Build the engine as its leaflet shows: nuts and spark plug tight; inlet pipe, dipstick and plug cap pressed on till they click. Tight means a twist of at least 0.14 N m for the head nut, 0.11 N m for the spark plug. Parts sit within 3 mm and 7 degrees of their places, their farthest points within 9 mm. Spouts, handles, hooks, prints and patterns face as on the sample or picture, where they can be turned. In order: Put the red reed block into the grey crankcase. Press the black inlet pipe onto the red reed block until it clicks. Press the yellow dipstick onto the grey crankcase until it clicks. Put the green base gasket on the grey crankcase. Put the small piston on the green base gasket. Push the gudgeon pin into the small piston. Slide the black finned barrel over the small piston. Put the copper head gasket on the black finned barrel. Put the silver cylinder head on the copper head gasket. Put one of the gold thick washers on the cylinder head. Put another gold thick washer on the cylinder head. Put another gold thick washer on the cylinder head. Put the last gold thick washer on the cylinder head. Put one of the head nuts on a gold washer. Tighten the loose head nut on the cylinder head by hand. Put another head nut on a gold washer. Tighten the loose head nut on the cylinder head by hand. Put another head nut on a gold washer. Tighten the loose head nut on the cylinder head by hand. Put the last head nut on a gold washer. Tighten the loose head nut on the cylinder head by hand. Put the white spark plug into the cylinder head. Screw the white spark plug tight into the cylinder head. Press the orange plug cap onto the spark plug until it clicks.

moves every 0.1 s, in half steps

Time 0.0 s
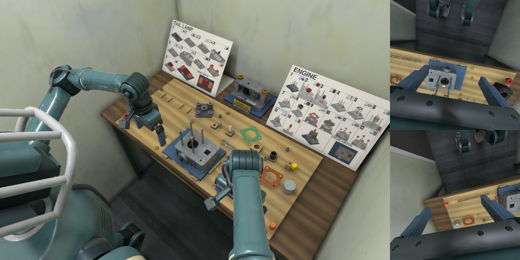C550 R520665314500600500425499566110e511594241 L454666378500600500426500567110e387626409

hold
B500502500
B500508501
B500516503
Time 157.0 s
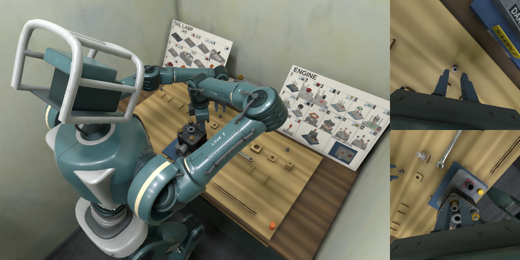C550 R496688407499600500525501403020e537608349 L518722459500600500598500482026e445654444

R500500500500376500500
R500500500500374500500
R500502500500374500500
R500500500502374499500e508522501
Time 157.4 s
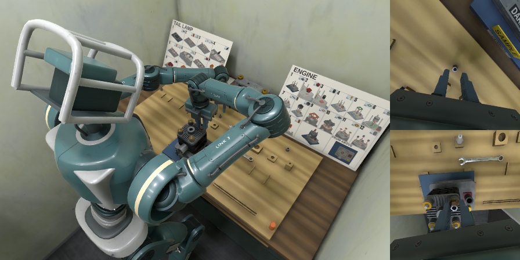C550 R496688407500600500591501458020e540614349 L518722459500600500598500482026e445654444

R498500501500374500500
R500500500500374500500
R500500500500374500500
R500500500500374500500e507518500
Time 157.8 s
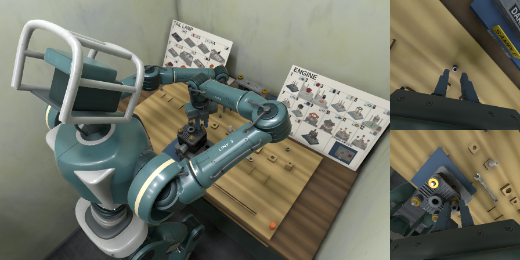C550 R496688407500600501589500545020e542619349 L518723459500600500598500482026e445654444

R499500498500374500500
R500500500500376500500
R500502500500374500500
R500502500500374500500e504514502
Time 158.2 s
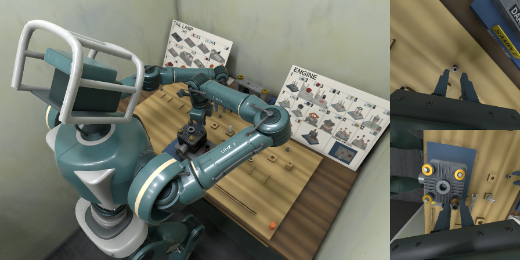C550 R496688407499600501521500598020e544623349 L518722459500600500598500482026e445654444

R500500500500374500500
R500500500500374497500
R500500500500374500500
R500500500500374500500e503514500
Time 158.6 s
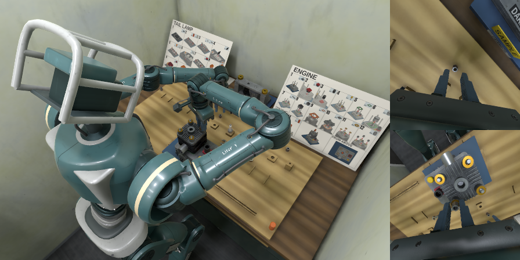C550 R495688406500600501436499577020e545626350 L518723459500600500598500482026e445654444

R500500500500374500500
R500500500499382498500
R500500500499424498500
R498500501500470500500
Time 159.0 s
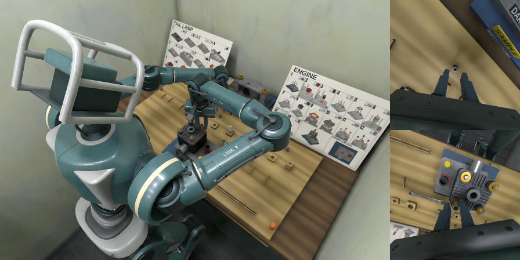C550 R496688407500600501401500512020e545629350 L518722459500600500598500482026e445654444

hold
hold
R500500500500508500480
R500500500500522500500
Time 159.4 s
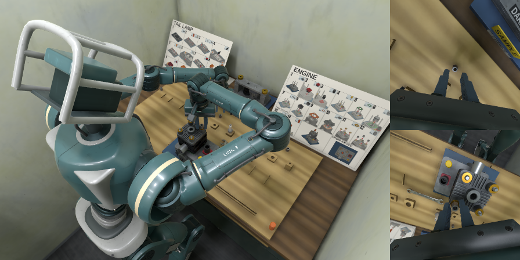C550 R495688407500600501401500511017e545629350 L518722459500600500598500482026e445654444

R500500500500560500500e499488498
R502500499500598500500
R502500499500618500500
R502500499500620500500e496484498
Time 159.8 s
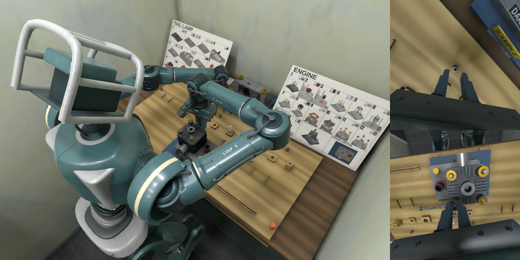C550 R495688407500600500424500565012e545627350 L518723459500600500598500482026e445654444

R502500499500620500500
R502500499500620500500
R502500499500620500500e496480498
R502500499500622500500
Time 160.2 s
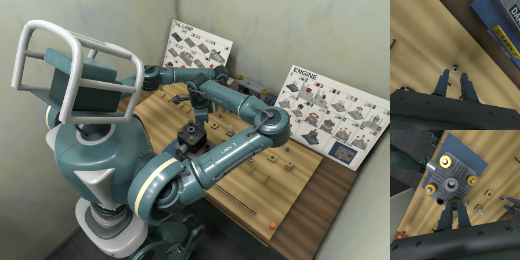C550 R495688407500600500499500600012e544623350 L518722459500600500598500482026e445654444

R502500499500620500500
R503500498500622500500
R503500498500620500500e494476495
R503500498500622500500
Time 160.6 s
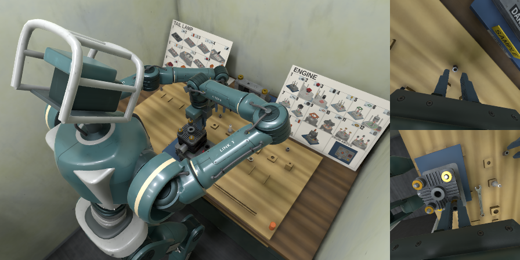C550 R495689407499600500575500566012e543620349 L518723459500600500598500482026e445654444

R503500498500622500500
R503500498500620500500
R503500498500622500500e489474498
R502500499500622500500
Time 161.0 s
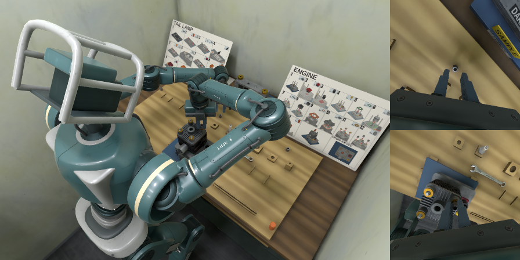C550 R495689407499600501599501486012e541615349 L518723459500600500598500482026e445654444

R502500499500622500500
R502500499500620500500
R502500499500620500500e484470499
R502500499500622500500
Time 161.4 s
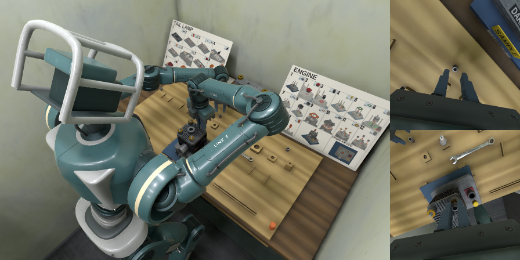C550 R495689407500600501554501416012e538610349 L518722459500600500598500482026e445654444

R502500499500622500500
R502498499500620500500
R502498499500620500500
R502498499500614500500
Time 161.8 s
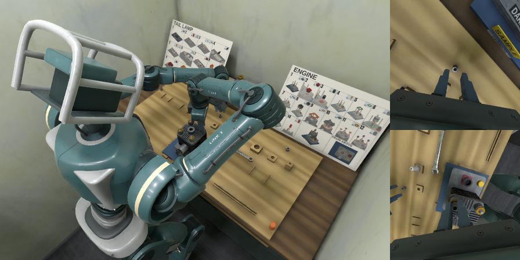C550 R495689407500600500471500404012e534604349 L518723459500600500598500482026e445654444

R502498499500574500500
hold
hold
hold
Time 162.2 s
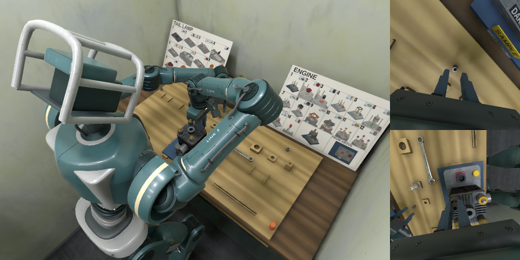C550 R495689407500600500442500419012e533602349 L518722459500600500598500482026e445654444

R503498500500466500510e504504499
R502498499500430500508
R502498499500398500500
R500502500500382500500
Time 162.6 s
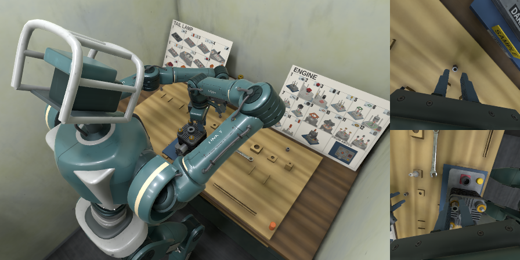C550 R496689406500600500480500402020e535604349 L518722459500600500598500482026e445654444

R498502501500376500500
R498500501500376500500
R500500500500374500500e513524501
R500500500500374500500
